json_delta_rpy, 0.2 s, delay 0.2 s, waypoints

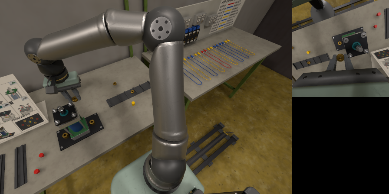R 452 193 243, -1 0 -100, 20 98 0, 23. Base. Camera -3 110 679, 53 -33 -78, -53 -85 0

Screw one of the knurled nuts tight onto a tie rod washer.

{"arm": {"position": {"x": 28.4, "y": 34.4, "z": -13.8}, "rotation": {"roll": 0.0, "pitch": -0.4, "yaw": 12.6}, "grip": 0.00}, "base": {"forward": 0.0, "left": 0.4, "turn_left": 0.0}}
